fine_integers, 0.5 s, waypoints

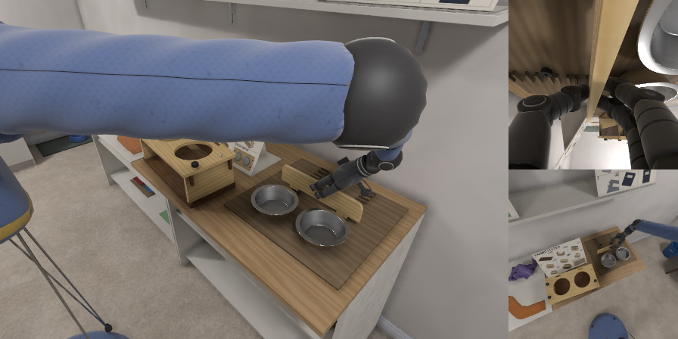R 817 -529 91, 9 66 -75, -99 16 1, 4, tips 0 -15 176, 15 12 178, -15 11 178. Base. Camera 55 -794 685, 68 48 -56, 57 -82 0
81740,-52913,9102,-16339,19226,6387,377,0,-1486,17573,1517,1163,17783,-1517,1119,17776,0,0,0

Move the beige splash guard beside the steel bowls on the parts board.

81876,-52947,8334,-16271,19367,6392,0,0,738,16394,1517,-728,16905,-1517,-764,16890,4,4,-1
